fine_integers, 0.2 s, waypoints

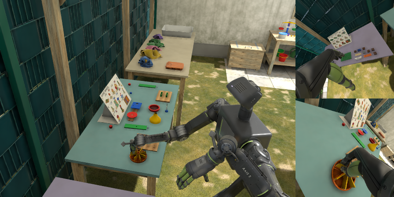R 595 -289 58, 4 -4 -100, 13 -99 4, 0, tips 15 40 124, 23 53 125, 7 54 125, -10 43 56, -22 41 51. L 393 341 471, 0 0 -100, -100 0 0, 96, tips 15 12 123, 21 -106 124, 4 -106 125, -13 -107 122, -28 -104 102. Base. Camera 679 1007 1282, -12 -85 -52, -99 12 2
59479,-28875,5796,30950,2076,515,0,1505,3994,12397,2344,5336,12526,675,5444,12465,-1041,4316,5595,-2210,4134,5115,39259,34092,47060,22197,-22189,3,9600,1507,1202,12308,2109,-10566,12423,400,-10620,12530,-1253,-10690,12154,-2813,-10437,10222,0,0,0

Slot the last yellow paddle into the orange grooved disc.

59365,-28934,4757,30956,2065,519,0,1788,5603,11792,2139,4433,12148,594,4748,12104,-1077,4272,5547,-2139,4049,5182,39265,34090,47059,22193,-22186,2,9600,1507,1202,12308,2109,-10566,12423,400,-10620,12530,-1253,-10690,12154,-2813,-10437,10222,-6,-17,0
